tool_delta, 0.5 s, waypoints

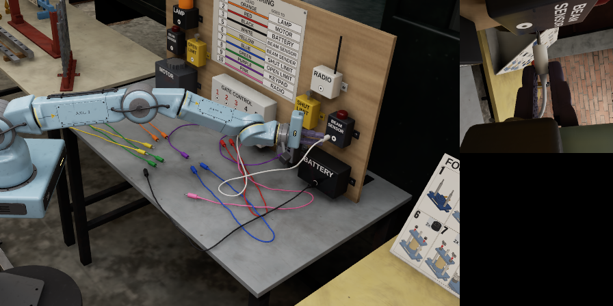R 295 799 1311, 98 1 -21, 1 -100 0, 12. Base. Camera 1004, 3 55 84, 100 -5 0

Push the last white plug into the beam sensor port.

R501490507499500500488 B500500500
